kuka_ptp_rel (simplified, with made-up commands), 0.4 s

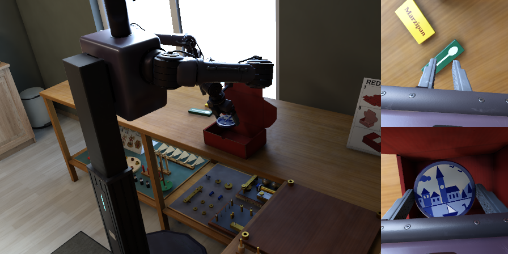R joints 78 34 -100 112 -69 -38 159, 472 -81 905, 37 3 -93, 9 -100 0, 102. L joints 83 39 -97 80 -69 -10 99, 604 220 914, 17 -1 -98, -49 -87 -8, 26. Torso joints 799. Base. Camera -544 -1140 1723, 53 69 -49, 75 -65 -12

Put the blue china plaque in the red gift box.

R: PTP_REL {A1 -1.26, A2 -1.94, A3 -1.25, A4 -2.14, A5 2.14, A6 -1.22, A7 -1.32}
R: GRIP(93.8)
L: PTP_REL {A1 -0.05, A2 0.06, A3 -0.02, A4 -0.01, A5 0.09, A6 0.01, A7 -0.07}
